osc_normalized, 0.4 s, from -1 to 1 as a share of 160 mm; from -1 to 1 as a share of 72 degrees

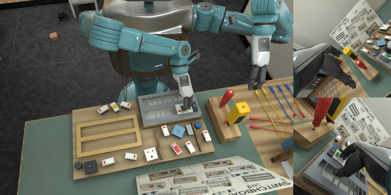R 411 120 90, 2 1 -100, 99 10 3, 48, tips 15 15 125, 21 77 125, 4 77 124. L 430 309 279, 0 0 -100, -100 0 0, 96, tips 15 12 123, 21 -106 124, 4 -106 125. Camera 842 -78 854, -51 5 -86, 9 100 0

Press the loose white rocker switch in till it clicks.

[0.021, -0.014, 0.129, -0.002, -0.002, -0.036, 0.01, 0.000, 0.021, -0.003, -0.002, -0.019, 0.001, -0.002, -0.021, 0.003, 0.001, 0.000, 0.000, 0.000, 0.000, 0.000, -1.00, 0.000, 0.000, 0.000, 0.000, 0.000, 0.000, 0.000, 0.000, 0.000]
